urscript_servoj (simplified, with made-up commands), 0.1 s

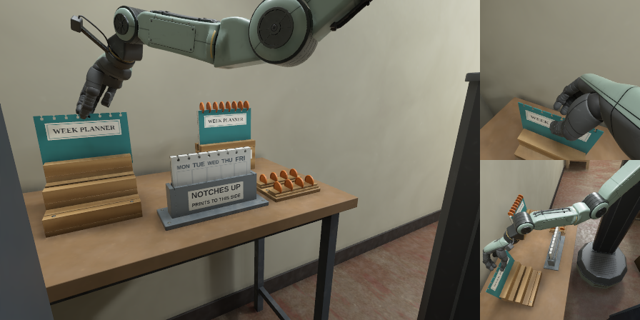R joints 55 45 59 -4 -56 45, 586 -669 1056, 48 -5 -88, 0 -100 5, 25, tips 20 34 149, 31 79 150, 8 78 150, -13 48 80. Torso joints 740. Base. Camera 556 127 1112, -45 -85 -27, -88 47 -1
servoj([0.9548, 0.7929, 1.0211, -0.0704, -0.9805, 0.7891])
rq_move(200)
set_thumb([0.020, 0.034, 0.149])
set_index([0.031, 0.079, 0.150])
set_middle([0.008, 0.078, 0.150])
set_ring([-0.013, 0.048, 0.080])
set_torso([0.740])
set_base([0.000, 0.000, 0.0000])

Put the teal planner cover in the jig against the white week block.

servoj([0.9554, 0.7873, 0.9959, -0.0724, -0.9486, 0.7923])
rq_move(219)
set_thumb([0.020, 0.038, 0.149])
set_index([0.031, 0.074, 0.150])
set_middle([0.008, 0.072, 0.150])
set_base([0.000, 0.000, -0.0001])
